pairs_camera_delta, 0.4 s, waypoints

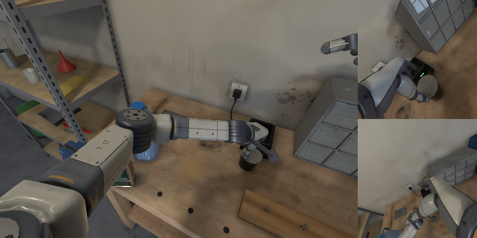R 249 -109 256, -52 -8 85, 83 -25 49, 96, tips 15 -12 123, 21 106 124, 4 106 125, -13 107 122, -28 104 102. L 275 102 637, 19 62 76, -75 59 -30, 59, tips 15 4 125, 15 -97 126, 6 -43 74, -9 -40 66, -21 -39 59. Camera 611, 0 -74 -67

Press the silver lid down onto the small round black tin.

R: position x=+0 y=-1 z=-1 | L: position x=-1 y=-10 z=-12 rotation rx=+11.5 ry=+7.6 rz=-11.6 grip=+1 thumb thumb_x=+1 thumb_y=+0 thumb_z=+0 index index_x=+0 index_y=+0 index_z=+0 middle middle_x=+0 middle_y=+0 middle_z=+0 ring ring_x=+0 ring_y=+0 ring_z=+0 little little_x=+0 little_y=+0 little_z=+0
